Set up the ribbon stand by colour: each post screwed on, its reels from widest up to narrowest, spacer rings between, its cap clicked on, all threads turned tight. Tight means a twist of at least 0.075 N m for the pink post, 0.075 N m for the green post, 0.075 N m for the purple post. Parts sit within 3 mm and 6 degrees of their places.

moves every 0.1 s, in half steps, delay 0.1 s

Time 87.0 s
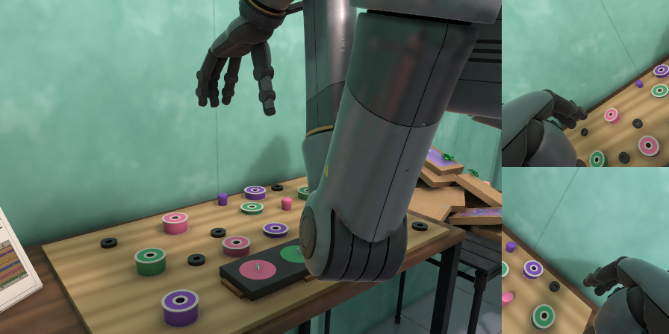C518 R552551511500600500433500574096t517487622i529606624m506607625r482607621e635542447 L497529423500600499567500426096t517513622i529394623m506393625r482393621e527550352

hold
B496500500
B487500500
B481500500
B484500500
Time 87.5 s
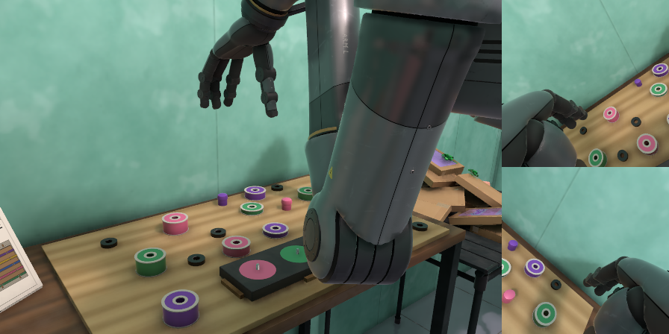C518 R554551509500600499433501574096t517487622i529606623m506607625r482607621e636542445 L499530421500600499567499426096t517513622i529394623m506393625r482393621e528550350

hold
hold
hold
hold
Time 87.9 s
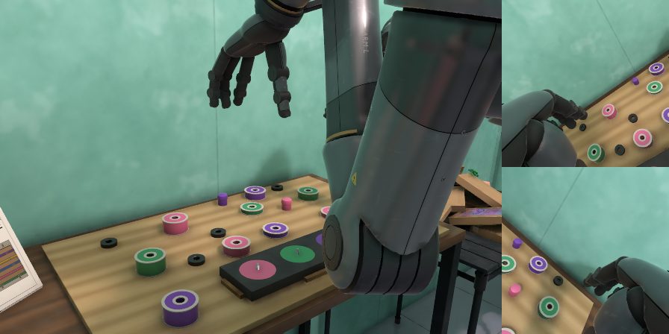C518 R557550506499600500433500574096t517487622i529606623m506607625r482607621e639542442 L502529418500600500567500426096t517513622i529394623m506393625r482393621e531550347

hold
hold
hold
hold
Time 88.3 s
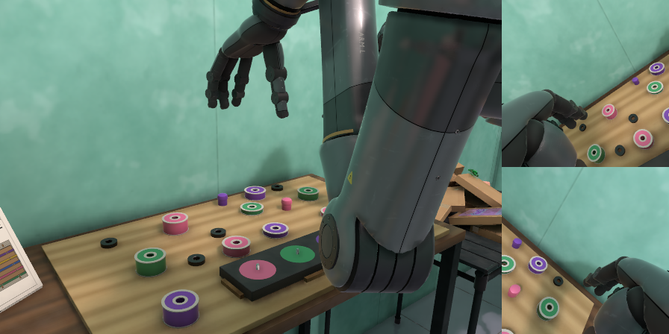C518 R557550505499600500433500574096t517487622i529606623m506607625r482607621e639542442 L502529417500600499567500426096t517513622i529394623m506393625r482393621e531550347

hold
L499500502
R501498498
Re498506503 Le498506508
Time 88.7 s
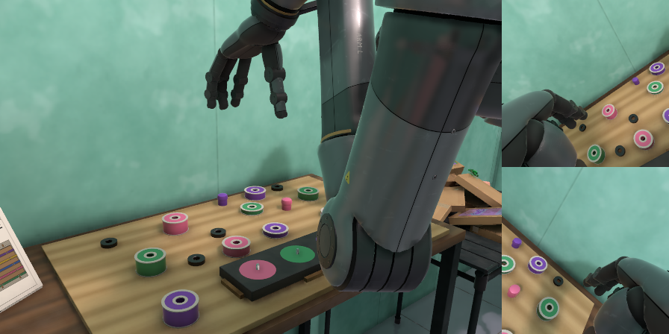C518 R556551506500600499433500574096t517487622i529606623m506607625r482607621e639542442 L501529418500600499567500426096t517513622i529394623m506393625r482393621e531550347

Le503510515
Re497512505 Le523512527
Le538508531
Le533506523
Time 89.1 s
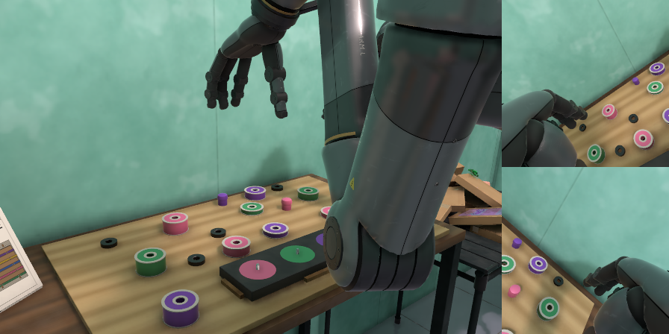C518 R556551506500600499433500574096t517487622i529606623m506607625r482607621e639544443 L501529418500600499567500426096t517513622i529394623m506393625r482393621e533552351

hold
hold
hold
hold
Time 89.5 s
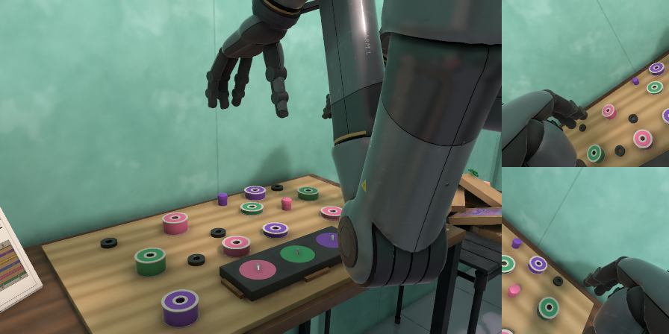C518 R557550506500600500433500574096t517487622i529606623m506607625r482607621e638545444 L501529418500600499567500426096t517513622i529394623m506393625r482393621e537552354

hold
hold
hold
Lr501513502
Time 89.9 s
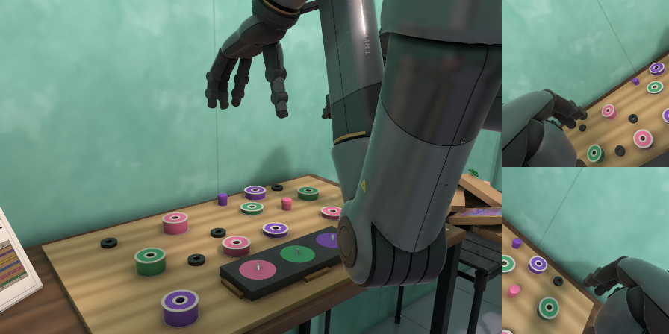C518 R557551506500600500433500574096t517487622i529606623m506607625r482607621e638545443 L501529418500600499567500426096t517513622i529394623m506393625r482393621e537552354

Lr504545493
Lr505561469
Lr503548451
Lr501522455
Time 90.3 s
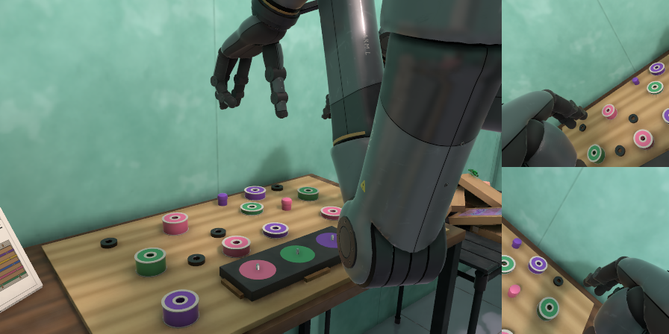C518 R556551506500600500433500574096t517487622i529606623m506607625r482607621e638545443 L501529418500600499567500426096t517513622i529394623m506393625r487448603e537552354

hold
hold
Lr500500497
Lr500500498
Rr501487501
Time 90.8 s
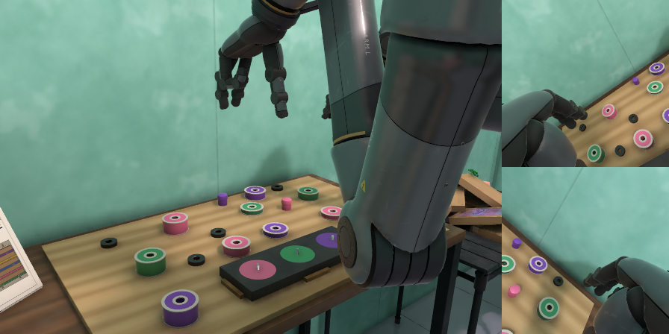C518 R556551506500600500433500574096t517487622i529606623m506607625r482607621e638545443 L501529418500600499567500426096t517513622i529394623m506393625r487459568e537552354

Rr503461495
Rr505440469
Rr504449452
Rr501475453
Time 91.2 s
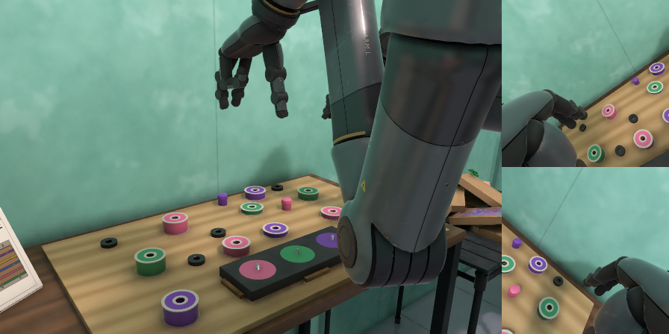C518 R557551506500600500433500574096t517487622i529606623m506607625r486554604e638545443 L501529418500600499567500426096t517513622i529394623m506393625r487460567e537552354

Rr500494474
Rr500500491
Rt500501500i500499500m500499500r500500497 Lt500499500i500501500m500501500
R495498509500496500500t500506502i499494501m500493500 L513508510500502500500t500494502i499506501m500507500e491502492
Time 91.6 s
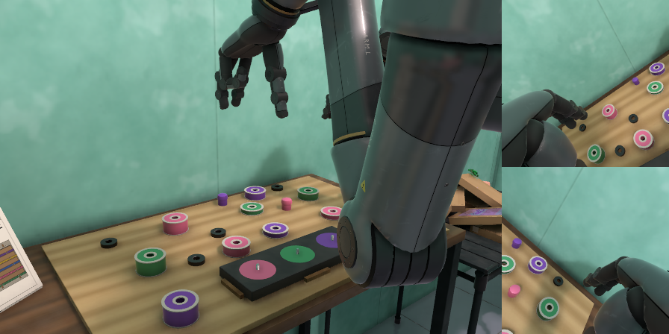C518 R557551506500600500433500574096t517487622i529606624m506607625r487540568e638545443 L501529418500600499567500426096t517513622i529394623m506393625r487460567e537552354

R485498522500488500500t500512502i499489501m500488500 L530518524500506500500t500488502i499511501m500512500e484504484
R475498536500476500500t500514502i499486501m500488500 L548530544500514500500t500486502i499514501m500512500e496504484
R467498546500464500500t500511500i499488500m500488500 L566542561500520500500t500489500i499512500m500512500
R470500545500468500500t500509499i499489500m500488500 L579548571500526500500t500491499i499511500m500512500
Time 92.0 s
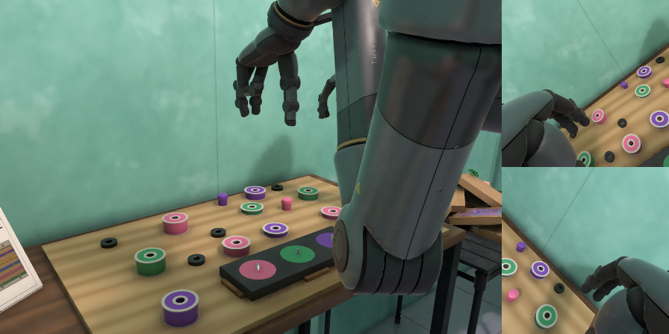C518 R552550511500600499424500565077t517500624i528592625m506595625r487540567e636543448 L509534425500600499561500421076t517500624i528408625m506405625r487460567e535553351

R478502534502480501500t500508499i499489500m500488500 L584548574501530498500t500492499i499511500m500512500e490500497
R487502518502490501500t500511500i499488500m500488500 L584546574503532499500t500488500i499512500m500512500e444494500
Rt500512500i499488500m500488500 L581548572503536499500t500488500i499512500m500512500e412486509
Rt500511500i499488500m500488500 L582550570501538498500t500489500i499512500m500512500e401474524
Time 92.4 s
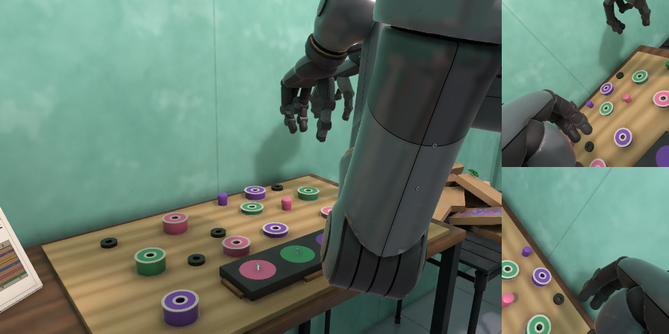C518 R548551518500600500415500553051t517511624i526578625m506580625r487540567e633539455 L528545441499600499542500409050t517488624i526422625m506420625r487460567e532553351

Rt500510500i499489500m500488500 L583550573501538498500t500491500i499511500m500512500e404462539
Rt500509500i499494500m500495500 L583550573501538498500t500491500i499506500m500505500e416454553
Rt500505500i500499500m500498500 L583550573501536498500t500495500i500501500m500502500e438450564
Rt500502499i500497499m500497499 L583548573501534498500i500503499m500503499e460450569
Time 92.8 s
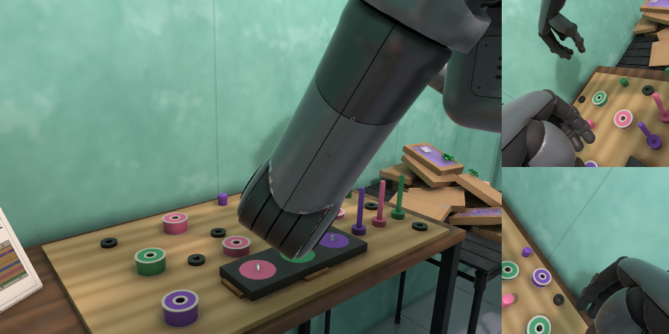C518 R548551518500600500416500554027t517524624i525567625m506568625r487540567e633539455 L545556457499600499515499401027t517477624i525433625m506432625r487460567e512545359

Rt500501500i500499500m500497500 L583548573501532498500t500499500i500501500m500503500e486454573
Rt500501500i500498500m500499500 L582548570503528499500t500499500i500502500m500501500e516468569
R500500500t500506499i500497499m500498499r500500499 L582546570503524499500t500493498i500503499m500502499r500500499
Rt500502500i500501500m500499500r500500501 L569536561501518498500t500497500i500499500m500501500r500501500
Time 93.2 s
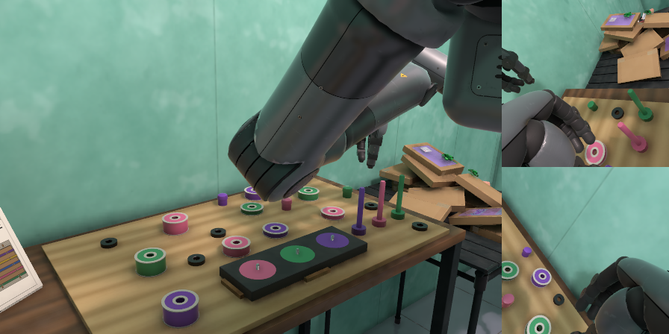C518 R548551518500600500416500554023t517525623i525565625m506566625r487540567e633539455 L563567473499600499493499400023t517475624i525435625m506434625r487460567e509535375

Rt500503500i500499500m500498500r500499500 L551526543502510497500t500497500i500501500m500502500r500500499
Rt500498501i500502501m500501501r500500501 L527512525t500494499i500503499m500503499r500500498
Rt500500501i500501500 L509502508t500501500i500499500m500499500r500500501
Lr500500501
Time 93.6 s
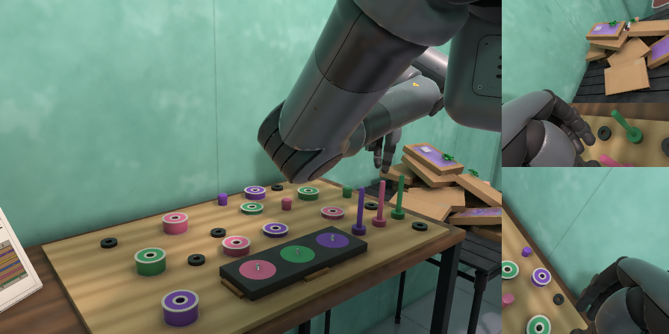C518 R548551518500600500416500554021t517528624i525565625m506565625r487540567e633539455 L572573481500600499487499401014t517469623i525437624m506437624r487460565e517533384

Rt500501500
hold
L503512502
L509530505
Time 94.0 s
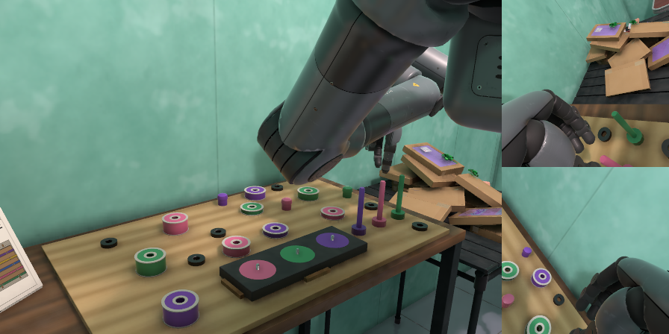C518 R548551518500600500416500554021t517528624i525566624m506566625r487540567e633539455 L572573481500600500487500401020t517472623i525434624m506435624r487460566e517533383

L510546503e501496505
L506556501e492492507
L499560502
L497560501e505502499
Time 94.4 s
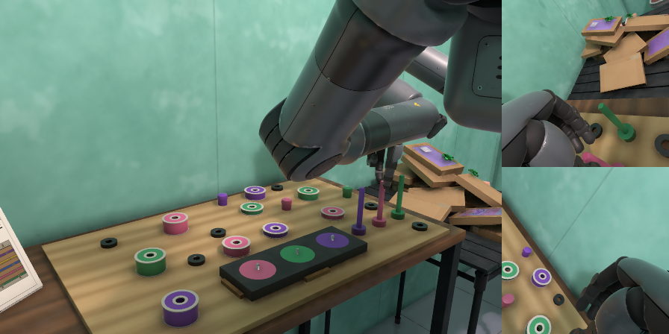C518 R548551518500600500416500554021t517528624i525566624m506566625r487540567e633539455 L574583481500600500487500401021t517472623i525434624m506435624r487460567e518533384

L501550498t500496500i500504500m500504500e501496503
L501536498e497494505
L500520500i500504500m500504500e498496503
Lt500497500i500504500m500504500
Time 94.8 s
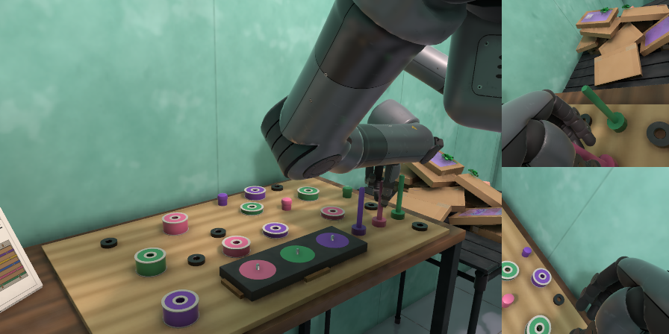C518 R548551518500600500416500554021t517528624i525566624m506566625r487540567e633539455 L574593481500600500487500401014t517469623i525438624m506438624r487460567e518532385

Lt500497500i500504500m500504500
Li500505500m500505500
Lt500497500i500505500m500505500
Lt500497500i500505500m500505500
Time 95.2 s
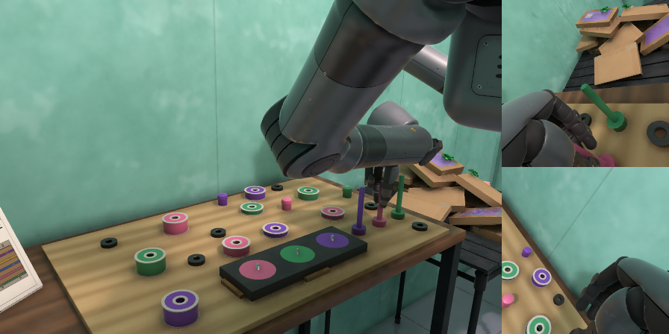C518 R548551518500600500416500554021t517528624i525566624m506566625r487540567e633539455 L574593481500600500487500401007t517466623i524442625m506443625r487460567e518532385

Lt500501500i500505500m500499500
Lt500498500i500501500m500502499
Lt500492498i500502499m500504498r500500498
R488498514 Lt501486495i500504497m500508496r500500497
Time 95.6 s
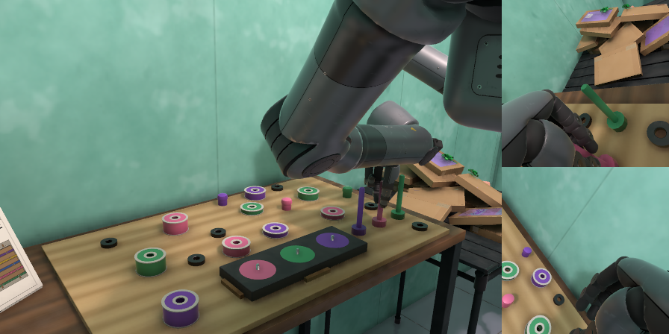C518 R548551518500600500416500554021t517528624i525566624m506566625r487540567e633539455 L574593481500600500487500401004t517466624i524446625m506443625r487460566e518532385

R475496532 Lt501485495i500506497m500508496
R476496530 L500500500t501486495i499507497m500509496r500500497e488484514
R488498514 L500502500r500500497e471458530
Li500506498m500509496e465442540
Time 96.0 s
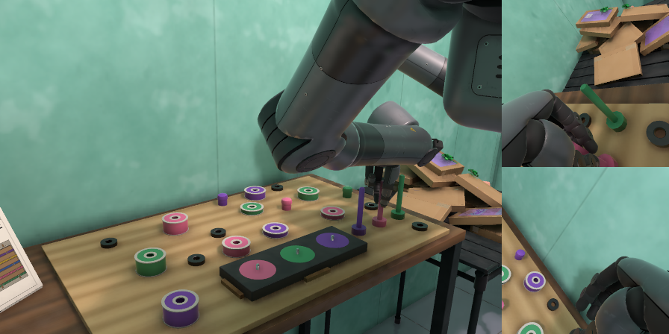C518 R544550523500600500416500554021t517528624i525566624m506566625r487540567e628537458 L574594482500600500487500401001t518463623i524448623m506444624r487460563e517531386

Lt501486495m500509496r500500497e472436541
L501502498i500505498e480434542
L499502497499500502500r500499497e489430540
Le496430539
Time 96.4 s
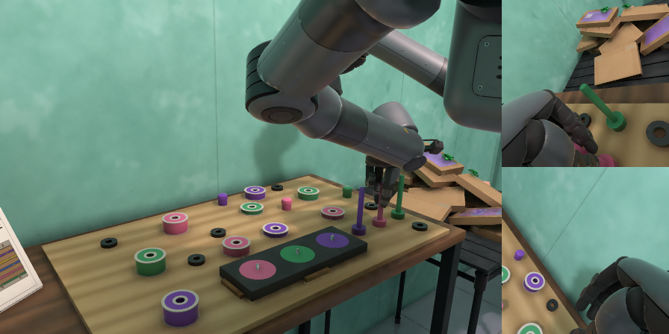C518 R544550523500600500416500554021t517528624i525566624m506566625r487540567e628537458 L574593482500600500487500401001t518463623i524448624m506444624r487460559e511517395

L498504499t500487496r500499498e506430538
Lt500486495r500499499e512432535
Lt501484494i500506498m500511495r500499499e520434533
R492502509 L499492497t501481493i499507497m500512494r500499499e516440525
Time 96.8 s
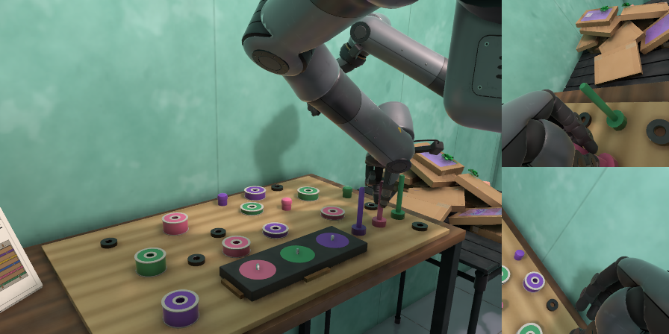C518 R544550523500600500416500554021t517528624i525566624m506566625r487540567e628537458 L574593482500600500487500401001t518463623i524448623m506444625r487458557e512502403

R478504526500498500500 L498468496i499508497e497448512
R474504529 L492434493500490500500t500484494i500506498m500511495e483446506
R485500514500500500500 L485404487500476500500t500488496i500504499m500510496e472430500
R497498501 L481388480500466500500t500486495i500505498m500511495e467424493
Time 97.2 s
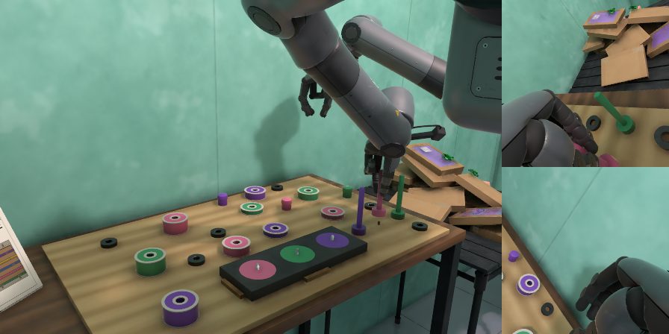C518 R540551527500600500415500553021t517528624i525566624m506566625r487540567e625535461 L572583481500600500493500400000t518463623i524448624m506444625r486457556e512490407

L481380477500458500500t500484494i500506497m500512494e472424493
L470388471500450500500t501482493i499507497e475430488
L456402461499444502500t501481492m500513493e475438483
L438428448497440501500e467454477
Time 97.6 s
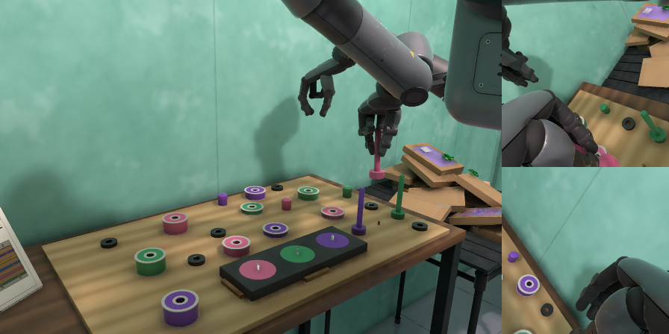C518 R541551527500600500415500553021t517528624i525566624m506566625r487540567e624534461 L566559475501600501526501403000t518463623i524448624m506444625r486457556e505474404

L419464432497438501500e457478471
L409488422499436502500e454490467
L408498419500434500500e455496465
L409498422499432502500
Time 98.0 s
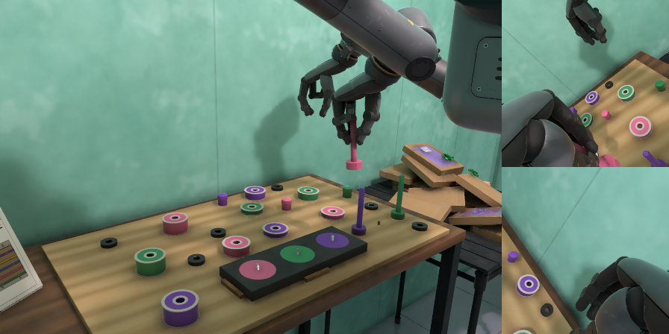C518 R540551527500600500415500553021t517528624i525566624m506566625r487540567e624535461 L549552460501600500567500426000t518462623i524448624m506444625r486457556e496467398

L407500421499430502500
L407502421499432502500e453506454
L407500421499434502500e455502451
L407504421499436502500e457504447
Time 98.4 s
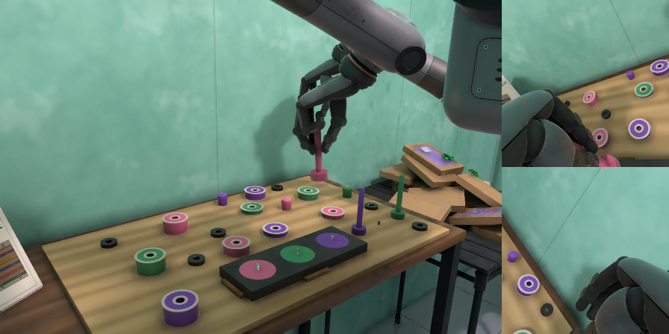C518 R540551527500600500415500553021t517528624i525566624m506566625r487540567e624535461 L529552443501600501595500468000t518462623i524448624m506444625r486457556e485468389

L409514422497438501500t500482493m500514493e457510443
L418538430497442501500e464524450
L435572444500446500500e479544469
L448596458500452500500t499485494i500506497m500512493e484570479
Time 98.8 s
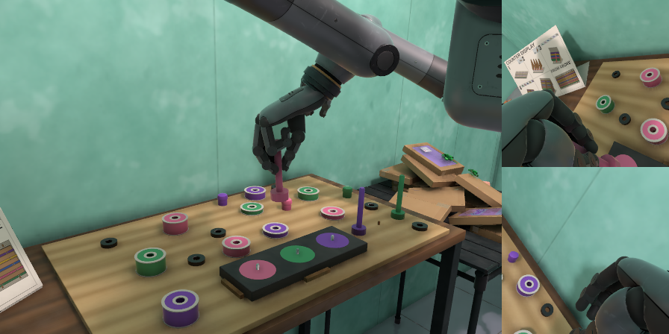C518 R540551527500600500415500553021t517528624i525566624m506566625r487540567e624534461 L510558426500600500599500513000t518462623i524448624m506444625r486457556e476470377

L458604469500460500500t499487495i500504498m500511494e484612463
L468592472500472500500t499485494i500505498m500512493e489618455
L473568475499486502500t500483494i500506498m500513493e497574466
L484542484t500482493i499507498m500514493e498530483
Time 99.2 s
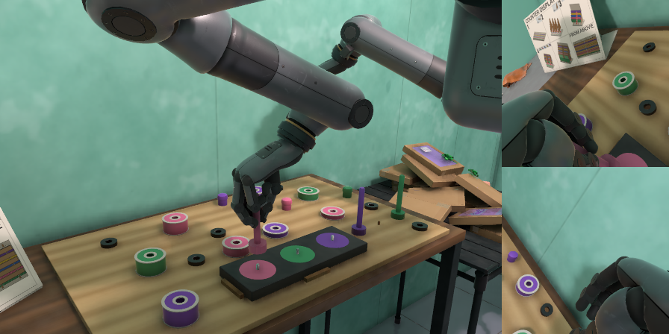C518 R540551527500600500415500553021t517528624i525566624m506566625r487540567e624534461 L502578420500600500592500539000t518462623i524448624m506444625r486457556e473490369

L497518494t499484494i500506498m500513493
L500502500500500500500t499488496i500503499m500511495
L502498501
hold
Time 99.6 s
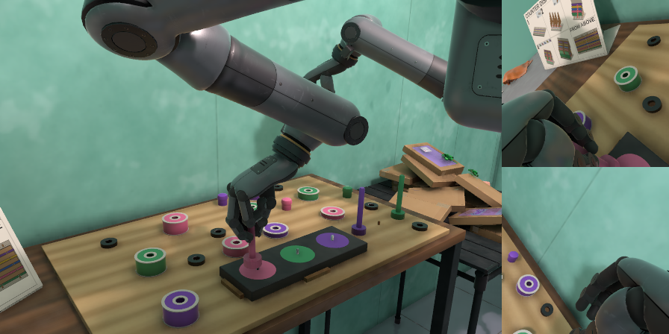C518 R540551527500600500415500553021t517528624i525566624m506566625r487540567e624534461 L500582418500600500592500539000t517463623i524448624m506444625r486457556e473494367

L502500501m500511494
L503502506499500502500
L504504509496500502500
L506504510496500502500
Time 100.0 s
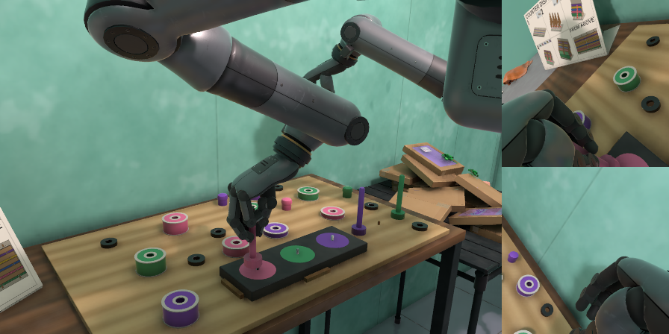C518 R540551527500600500415500553021t517528624i525566624m506566625r487540567e624534461 L501582419499600499592501539000t517463623i524448624m506445625r486457556e474495368

L506504510
L504506509498500503500
L504506509496500502500
L504506509496500502500
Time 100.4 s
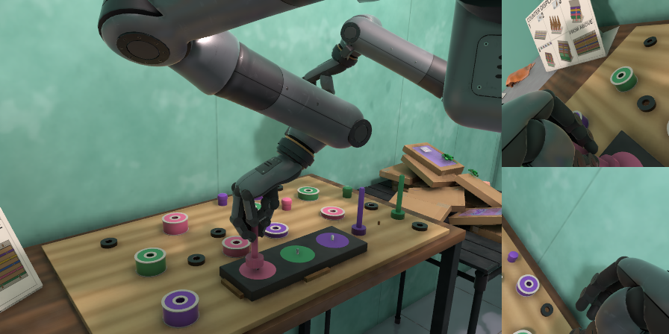C518 R540551527500600500415500553021t517528624i525566624m506566625r487540567e624534461 L502584421497600497592504539000t517463623i524448624m506445625r486457556e475496371

L506504510
L507504508496500502500
L507502508
L505504507499500502500
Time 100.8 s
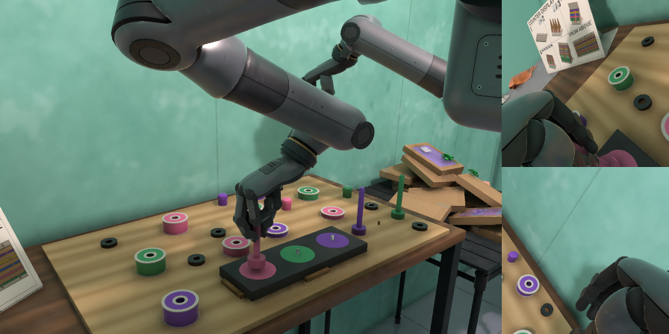C518 R540551527500600500415500553021t517528624i525566624m506566625r487540567e624534461 L503585423496600494592506539000t517463623i524448624m506445625r486457556e478498374

L501508503
L500510500
L500510500
L500510500
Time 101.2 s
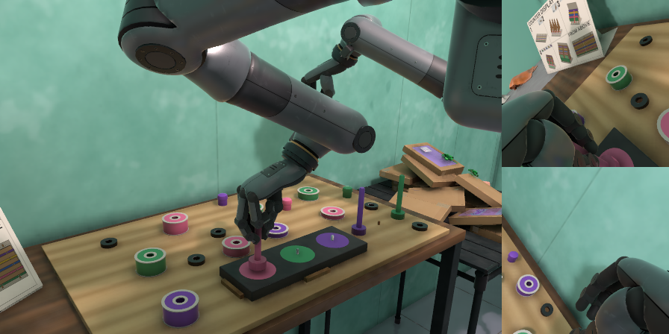C518 R540551527500600500415500553021t517528624i525566624m506566625r487540567e624534461 L503586424495600494592507539000t517463623i524448624m506445625r486457556e479499376

L500510500t499486495m500512494
L500500500t499484494i500504498m500513493
L500498500
hold
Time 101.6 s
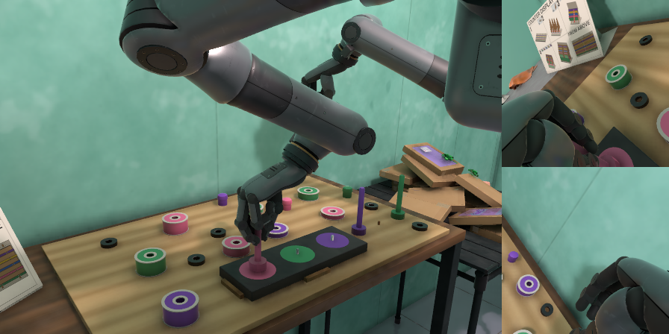C518 R540551527500600500415500553021t517528624i525566624m506566625r487540567e624534461 L503587424495600494592507539000t517463623i524448624m506444625r486457556e479499376

hold
hold
hold
R506508482500488500500 L500500500500548500500t499482493i500505498m500514492
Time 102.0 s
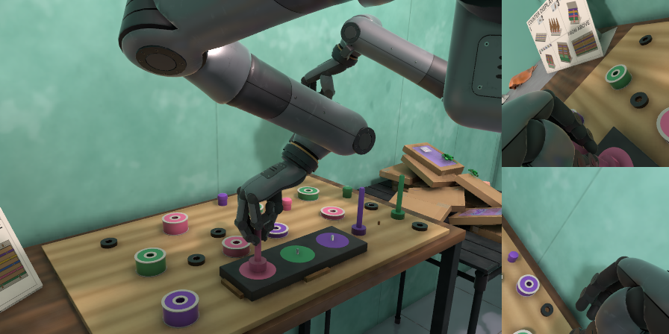C518 R540551527500600500415500553021t517528624i525566624m506566625r487540567e624534461 L503587424495600494592507539000t517463623i524448624m506444625r486457556e479499376

R513518461500474500500 L501502498501598498500t500481493i500506498m500515492e474448481
R519524444500460500500 L500502496501614498500t500479491m500515491
R521528436500446500500 L500502496501616498500t501476489i499507497m500517490e462450441
R520528438498438499500 L499502497499618497500t501473488i499509496m500518489e461458420
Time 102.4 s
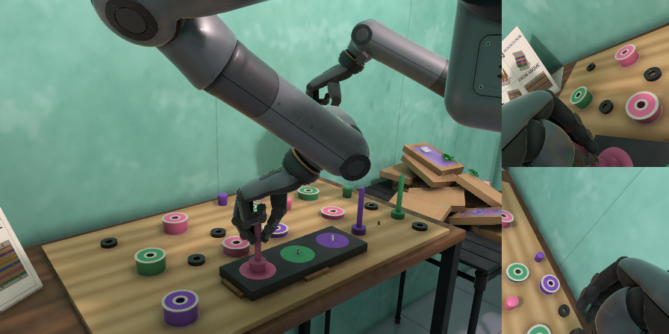C518 R544555518500600500405500532021t517528624i525566624m506566625r487540567e629536458 L504587424494600499596506473000t517463623i524449624m506445624r486457556e474491372

R517526443498438499500 L498502496499618497500t501472487i499510496m500519489e463470396
R515526446500438500500 L497502498499616497500i499509496e469480381
R517526447498438499500 L497502498499616497500
R517524450498438499500 L496502500498618499500
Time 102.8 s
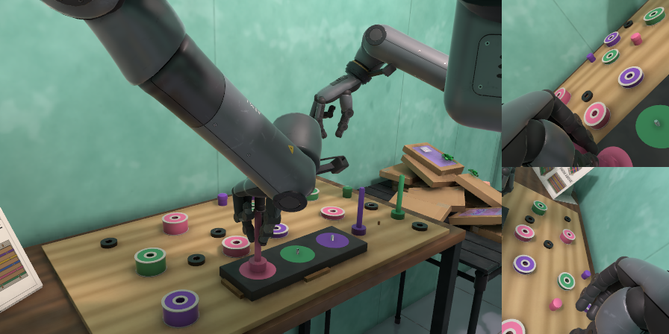C518 R548560505500600501401500486021t517528624i525566624m506566625r487540567e636536457 L504587423497600503540504409000t517463623i524450623m506445624r486457556e467484351

R515524453498436499500 L495502501498618499500
R516526452498436499500 L495502501498618499500
R515524451498438499500 L494502503497618501500
R517526447498438499500 L494502503496618502500
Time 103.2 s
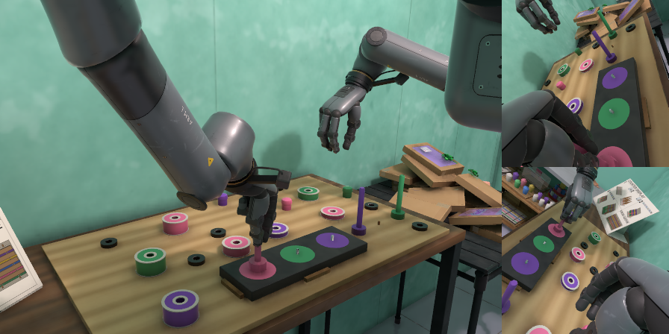C518 R551565493500600501419500442021t517528624i525566624m506566625r487540567e638534458 L504587422500600503454503411000t517463623i524450623m506445624r486457556e466479341

R520526445498438499500 L493502505496616502500
R522530439498440499500 L493504505496616502500
R521532436498444499500e512490507 L494504506498610503500t501478491i500506498m500514492
R519528444498460499500e518490506 L496502507499572502500t500492497i500502499m500505497
